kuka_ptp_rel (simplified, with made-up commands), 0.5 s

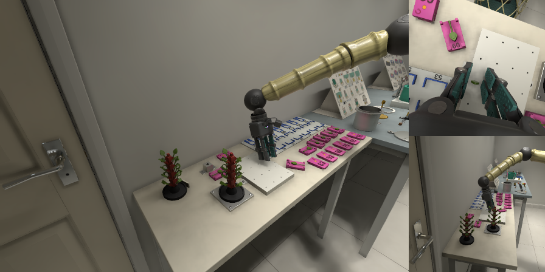R joints 100 26 57 78 -59 -78 -136, 795 -124 52, -34 2 -94, 5 100 0, 30. Torso joints 659. Camera 400 473 506, 72 -52 -46, -61 -79 -7

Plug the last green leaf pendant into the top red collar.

PTP_REL {A1 0.14, A2 -0.23, A3 -0.19, A4 0.00, A5 -0.17, A6 -0.06, A7 0.29}
GRIP(0.0)
